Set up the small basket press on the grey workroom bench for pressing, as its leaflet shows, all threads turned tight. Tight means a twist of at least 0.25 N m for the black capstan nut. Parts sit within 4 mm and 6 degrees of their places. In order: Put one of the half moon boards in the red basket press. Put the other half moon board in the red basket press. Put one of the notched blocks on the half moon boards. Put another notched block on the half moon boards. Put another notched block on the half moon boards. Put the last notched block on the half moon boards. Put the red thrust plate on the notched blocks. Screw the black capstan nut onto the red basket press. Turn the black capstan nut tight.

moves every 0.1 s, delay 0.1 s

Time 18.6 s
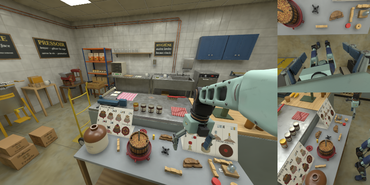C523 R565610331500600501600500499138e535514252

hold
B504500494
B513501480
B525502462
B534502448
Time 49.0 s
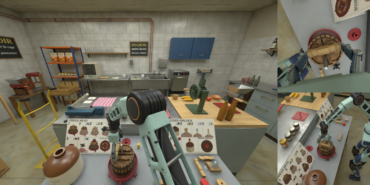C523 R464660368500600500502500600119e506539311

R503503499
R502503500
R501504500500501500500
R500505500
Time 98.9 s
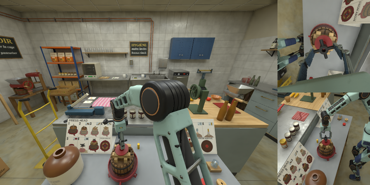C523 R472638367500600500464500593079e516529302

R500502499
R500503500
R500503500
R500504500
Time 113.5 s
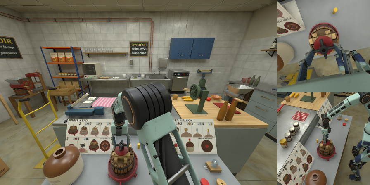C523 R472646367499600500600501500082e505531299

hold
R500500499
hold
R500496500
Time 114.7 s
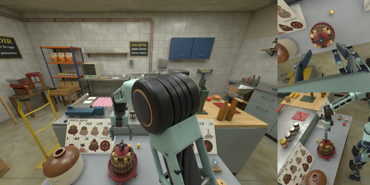C523 R476624361499600500600501501101e512524289

R513482477
R509490485
R504497493
R500500499
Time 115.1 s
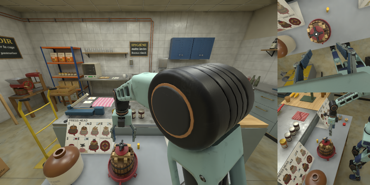C523 R480617353498600500600502501101e518519279

hold
hold
hold
hold
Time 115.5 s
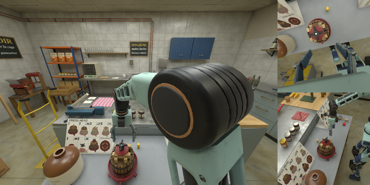C523 R480617353499600500600501501101e519519279

hold
hold
hold
hold
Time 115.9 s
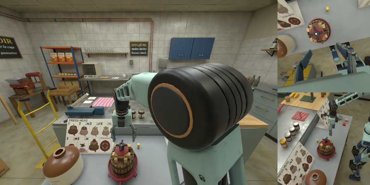C523 R480617353499600500600501501101e518519279

hold
hold
hold
hold
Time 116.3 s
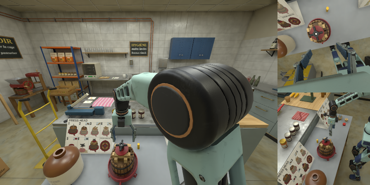C523 R480617353499600500600501501101e519519279

done
